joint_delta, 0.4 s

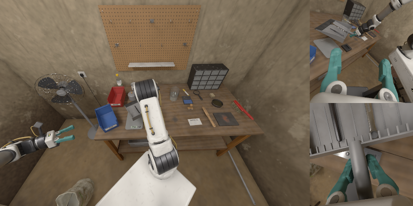R joints 25 40 -13 124 -51 -21 -146, 411 -408 194, 49 -16 -86, -25 -97 4, 17. L joints 13 44 10 86 -116 -93 -118, 490 43 420, -23 -95 -20, -96 18 23, 72. Torso joints 830. Camera -2 -60 913, 47 -51 -73, -73 -68 0

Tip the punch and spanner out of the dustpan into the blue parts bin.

R557503643436262561606483 L500499500501500500500500
